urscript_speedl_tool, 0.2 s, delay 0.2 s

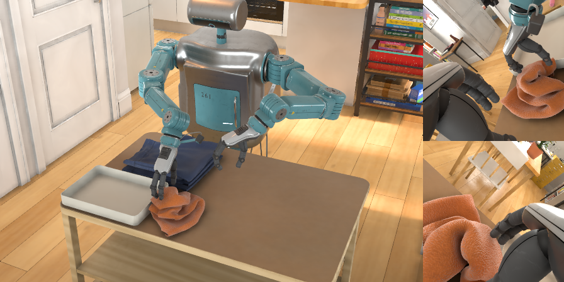R -145 954 1461, 0 100 0, -42 0 -91, 76, tips 15 2 124, 22 92 125, 4 93 125. L 52 845 1430, -16 98 -6, 93 17 34, 50, tips 15 -14 124, 21 -80 125, 4 -79 126. Base. Camera 1829, 0 47 88, 100 0 0

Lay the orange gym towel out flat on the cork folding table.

speedl(in_tool([-0.003, 0.002, 0.031, 0.00, 0.00, 0.00]), a=5) # right
rq_move(54) # right
set_thumb([0.000, 0.000, 0.000]) # right
set_index([0.000, 0.000, 0.000]) # right
set_middle([0.000, 0.000, 0.000]) # right
speedl(in_tool([0.000, 0.000, 0.000, 0.00, 0.00, 0.00]), a=5) # left
rq_move(122) # left
set_thumb([0.000, 0.000, 0.000]) # left
set_index([0.000, 0.000, 0.000]) # left
set_middle([0.000, 0.000, 0.000]) # left
set_base([0.000, 0.000, 0.00])
